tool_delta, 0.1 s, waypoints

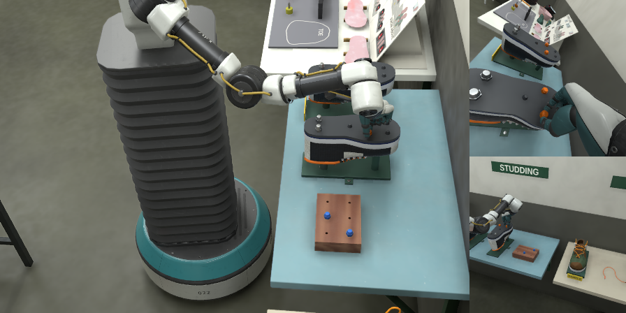R 273 1156 1242, 0 100 0, 46 0 89, 3, tips 15 33 124, 16 59 126, 6 43 72, -10 40 64, -21 39 58. Base. Camera 1338, -6 70 71, 100 8 0

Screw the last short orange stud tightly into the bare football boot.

R500499500500499544497t502515495i503482493m500500497r500500497l501501498 B500500500
